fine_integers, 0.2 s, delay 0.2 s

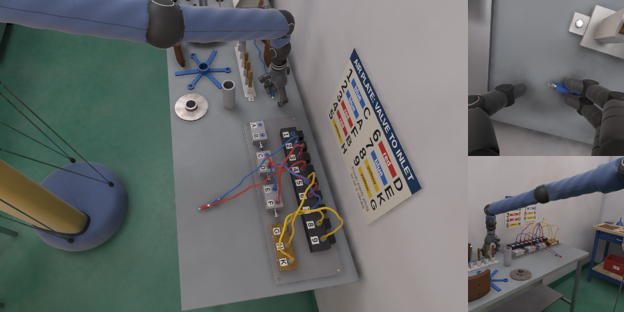R 459 -1088 13, -3 -5 -100, 84 53 -5, 60, tips 0 -42 168, 15 40 169, -15 41 169. Base. Camera -395 -1091 1041, 46 11 -88, 20 -98 -1
45926,-108752,1263,-15140,-27506,866,6010,0,-4208,16771,1517,4026,16887,-1517,4078,16928,0,0,0

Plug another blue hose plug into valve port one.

42382,-109415,1186,-17657,-25548,717,5993,0,-4172,16714,1517,4012,16912,-1517,3980,16898,1,-1,1
